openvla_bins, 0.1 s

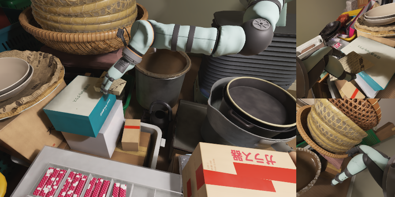R 108 -613 691, -5 70 72, -98 -17 10, 81, tips 13 -10 103, 18 89 104, 3 90 105. L -130 -51 524, -39 46 80, 45 -65 60, 57, tips 12 -7 104, 18 -79 107, 3 -73 106. Camera 921, 5 -70 -72

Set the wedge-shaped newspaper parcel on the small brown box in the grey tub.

128 128 128 128 128 128 255 128 128 128 128 128 128 128 128 128 144 136 132 128 139 137 134 128 128 128 128 128 128 128 128 128
